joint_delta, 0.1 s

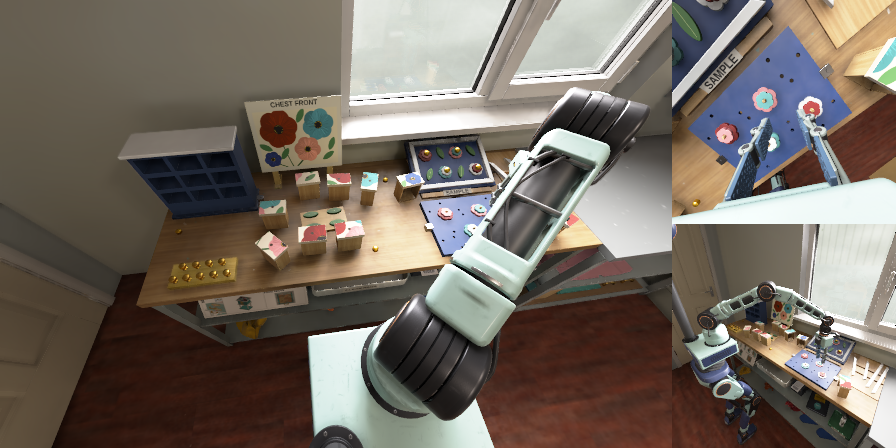R joints 49 59 -2 60 3 59 -25, 454 -502 118, 3 -2 -100, -44 -90 1, 45. Torso joints 374. Base. Head -8 54. Camera -8 125 740, 58 -8 -81, -14 -99 0

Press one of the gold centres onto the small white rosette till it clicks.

R459470501541505481543497 B500500500
